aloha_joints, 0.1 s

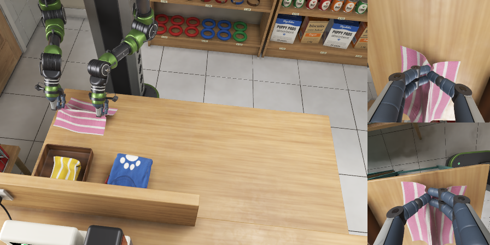R joints -21 -8 109 -15 -62 -157, 461 -102 60, 2 0 -100, -100 -2 -2, 0, tips 0 -5 142, 12 7 144, -12 7 144. L joints -21 -9 109 -16 -63 -156, 458 107 60, 2 0 -100, 100 2 2, 0, tips 0 6 142, 12 -5 144, -12 -6 144. Torso joints 673. Base. Camera 1303 588 1356, -55 -6 -83, -17 99 4
[-0.363, -0.153, 1.906, -0.279, -1.091, -2.717, 0.00, 0.000, 0.006, 0.142, 0.012, -0.005, 0.144, -0.012, -0.006, 0.144, -0.368, -0.145, 1.897, -0.260, -1.080, -2.745, 0.00, 0.000, -0.005, 0.142, 0.012, 0.007, 0.144, -0.012, 0.007, 0.144, 0.673, 0.000, 0.000, 0.000]

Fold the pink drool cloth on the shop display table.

[-0.377, -0.178, 1.965, -0.308, -1.076, -2.701, 0.00, 0.000, -0.006, 0.135, 0.012, 0.004, 0.139, -0.012, 0.004, 0.140, -0.380, -0.170, 1.958, -0.289, -1.068, -2.733, 0.00, 0.000, 0.008, 0.135, 0.012, -0.003, 0.140, -0.012, -0.004, 0.139, 0.673, 0.000, 0.000, 0.000]
